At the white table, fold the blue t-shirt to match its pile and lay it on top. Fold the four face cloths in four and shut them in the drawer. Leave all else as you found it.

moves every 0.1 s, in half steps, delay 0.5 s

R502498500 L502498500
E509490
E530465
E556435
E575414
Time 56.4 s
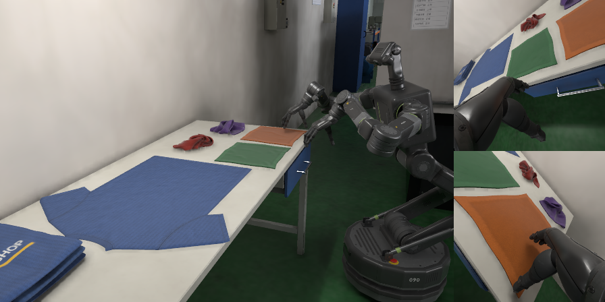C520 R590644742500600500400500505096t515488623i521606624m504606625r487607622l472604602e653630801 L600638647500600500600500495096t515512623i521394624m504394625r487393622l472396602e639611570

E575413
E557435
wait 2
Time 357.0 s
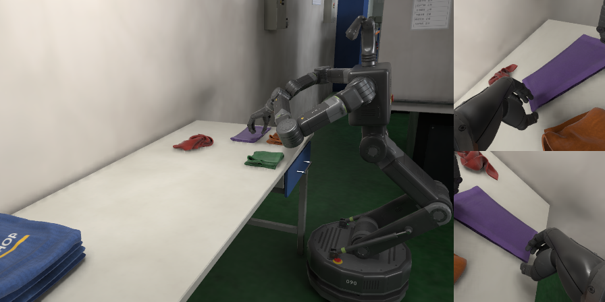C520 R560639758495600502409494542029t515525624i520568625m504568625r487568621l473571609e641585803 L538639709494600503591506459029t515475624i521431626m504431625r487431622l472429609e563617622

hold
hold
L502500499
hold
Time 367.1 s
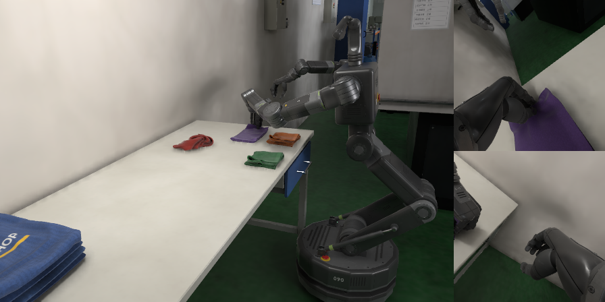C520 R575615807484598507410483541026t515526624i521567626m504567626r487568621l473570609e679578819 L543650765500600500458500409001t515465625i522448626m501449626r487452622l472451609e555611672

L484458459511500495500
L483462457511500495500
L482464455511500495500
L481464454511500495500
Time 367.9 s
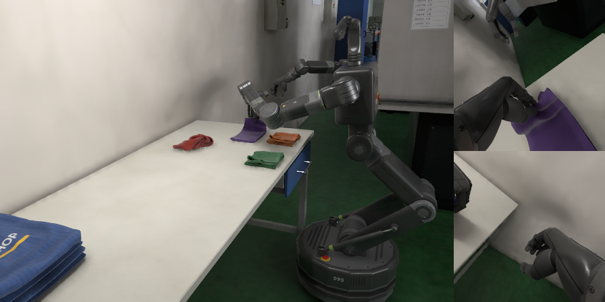C520 R575615807484598507410483541026t515526624i521567626m504567626r487568621l473570609e680578819 L538635755503600507459507409001t516464625i522448626m504448626r487452622l472451609e549609661

L478498446516500493500
L478512446520500491500
L478524446522500490500e513534446
L479528450522500490500
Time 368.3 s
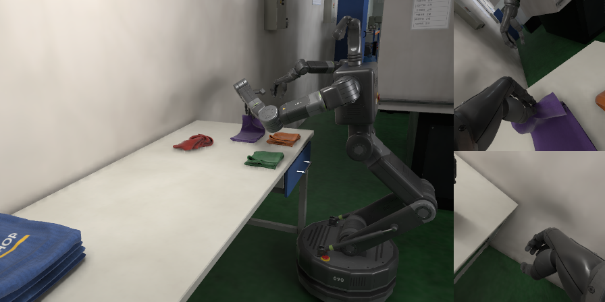C520 R575615807484598507410483541026t515526624i521567626m504567626r487568621l473570609e680578819 L534628746506599514459515410001t516464625i522448626m504448626r487452622l472451609e547610652

L480534452520500491500m501514492
L481538454520500491500
L480538456520500491500
L483540457520500491500t505457476
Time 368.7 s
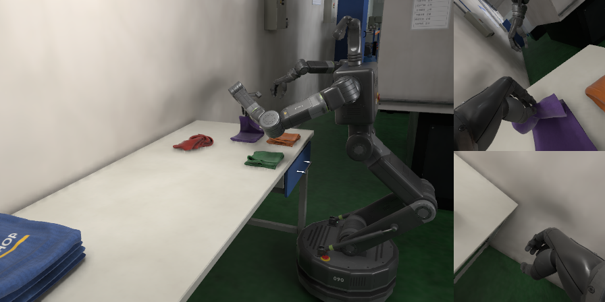C520 R575615807484598507410483541026t515526624i521567626m504567626r487568621l473570609e680578819 L530628736511596524460527412001t516463625i522447626m504447626r487452622l472451609e548615642

L484542459515500493500
L485540463509500496500
L489532470
L493524479
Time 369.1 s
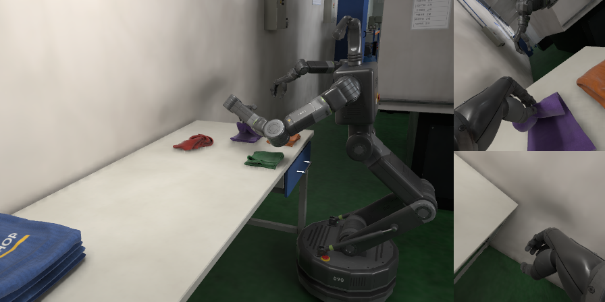C520 R575615807484598507410483541026t515526624i521567626m504567626r487568621l473570609e680578819 L525634727517591538463542417001t516463625i522447626m506447627r487452622l472451609e552622633

L497512488
hold
hold
hold
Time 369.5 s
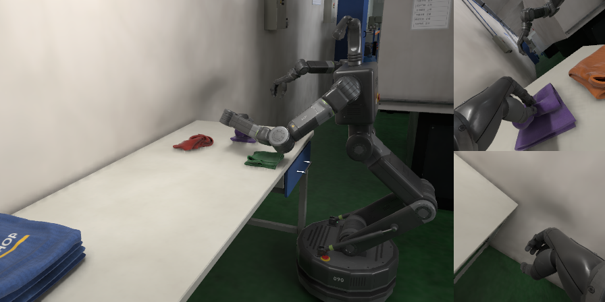C520 R575615807484598507410483541026t515526624i521567626m504567626r487568621l473570609e680578819 L522643720522585548465552422001t516463625i522447626m507447627r487452622l472451609e556627629

L498500496496502502500t504462480i496524489m498513493r500499500l500498500
L498498496493502503500t501479491i498509496m498503496r500492500l499493500
L498496495491500504500t499501498i499493499m498490499r500486500l499484500
L499496494491500504500t499510500i499488499m499487499r500485500l500482500
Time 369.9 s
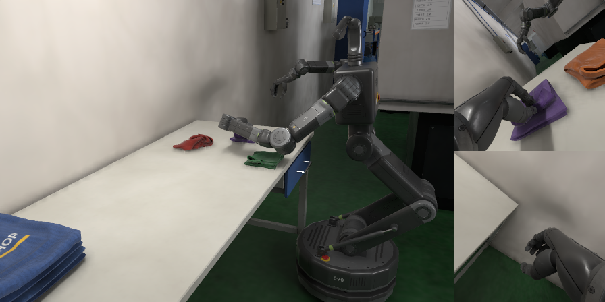C520 R575615807484598507410483541026t515526624i521567626m504567626r487568621l473570609e680578819 L521646717522585548465553423001t516463625i522447626m507447627r487452622l472451609e557628628

L499496494491500504500t499512500i499486498m499488499r501487499
L500496496491500504500t500511501
L500496496491500504500t500504500i500496500m500498500r500497500
L498494495491500504500t501500500i500501500m500501500
L498494495494500505500t500499500
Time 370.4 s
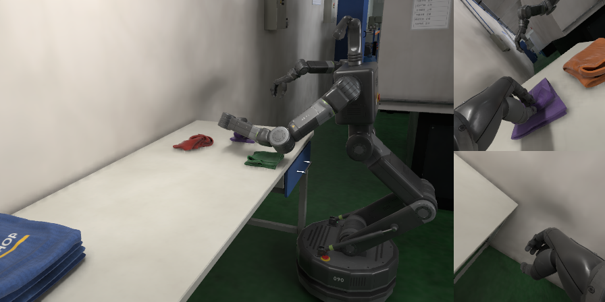C520 R575615807484598507410483541026t515526624i521567626m504567626r487568621l473570609e680578819 L520646717521587545464549421004t515462624i522444627m505443626r487445622l472444609e556627628

L498496495492500506500t500499500i500502500
L497498493489500505500
L494496492487500506500
L491498489482500508500
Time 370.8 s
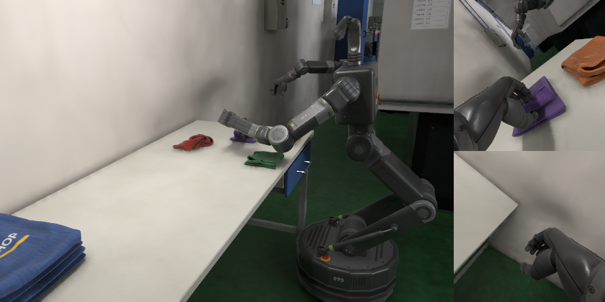C520 R575615807484598507410483541026t515526624i521567626m504567626r487568621l473570609e680578819 L520646716518590538463543418028t515474624i521431625m504432625r488433621l472431609e554625627

L486498484476500511500
L483498481473500512500
L481498478475500512500
L481498478480500509500
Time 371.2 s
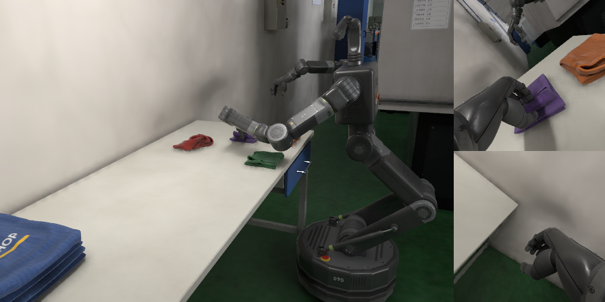C520 R575615807484598507410483541026t515526624i521567626m504567626r487568621l473570609e680578819 L519646714515593532461536415025t515473624i521434625m504433625r487433622l472431609e553623627

L478496477484500507500
L478492477487500506500
L481488478491500504500
L487480482
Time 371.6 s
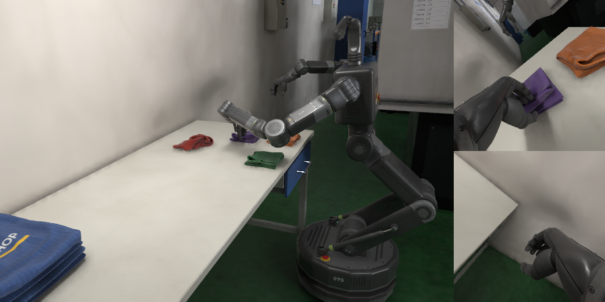C520 R575615807484598507410483541026t515526624i521567626m504567626r487568621l473570609e680578819 L516646711508598518459519411025t515473624i521434625m504433625r487433622l472431609e550618628

L493472485e491482491
L498466490503500501500e493482490
L499466494504500500500
L499466494505500498500
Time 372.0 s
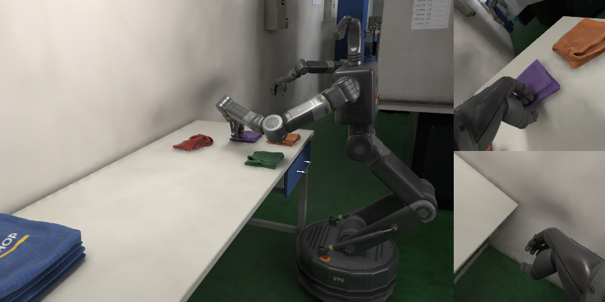C520 R575615807484598507410483541026t515526624i521567626m504567626r487568621l473570609e680578819 L511645707503600505459506409025t515473624i521434625m504433625r487433622l472431609e548614629

L502468495
L500472496504500498500
L501478497504500498500
L501488497
